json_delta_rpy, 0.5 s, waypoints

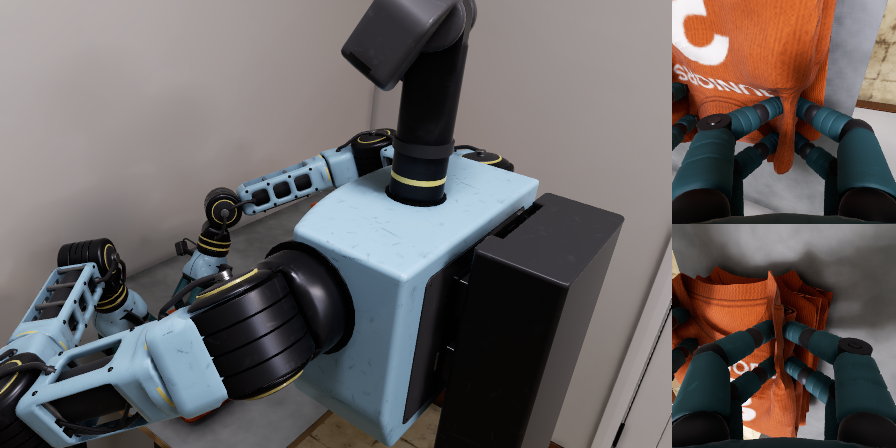R 503 -46 67, -1 33 -94, 2 -94 -34, 1, tips 19 -11 129, 19 6 127, -19 7 128, -19 -10 129. L 501 81 67, 1 -32 -95, -2 95 -32, 1, tips 18 11 129, 19 -6 128, -19 -8 129, -19 9 129. Base. Camera -227 535 747, 52 -72 -45, -79 -61 8

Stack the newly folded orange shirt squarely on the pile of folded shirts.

{"right": {"position": {"x": 0.0, "y": -6.1, "z": 1.0}, "rotation": {"roll": -2.1, "pitch": 0.1, "yaw": -0.1}, "grip": 0.04, "thumb": {"thumb_x": -0.8, "thumb_y": -3.8, "thumb_z": 1.9}, "index": {"index_x": 0.0, "index_y": 7.0, "index_z": 2.6}, "middle": {"middle_x": 0.0, "middle_y": 6.4, "middle_z": 2.3}, "ring": {"ring_x": 0.0, "ring_y": -3.3, "ring_z": 1.4}}, "left": {"position": {"x": -0.8, "y": 7.3, "z": 0.6}, "rotation": {"roll": 1.9, "pitch": 0.0, "yaw": 0.0}, "grip": 0.19, "thumb": {"thumb_x": 0.7, "thumb_y": 9.0, "thumb_z": 2.5}, "index": {"index_x": 0.0, "index_y": -13.9, "index_z": 3.8}, "middle": {"middle_x": 0.0, "middle_y": -12.2, "middle_z": 2.4}, "ring": {"ring_x": 0.0, "ring_y": 10.6, "ring_z": 1.8}}, "base": {"forward": 0.1, "left": -0.2, "turn_left": 0.0}}
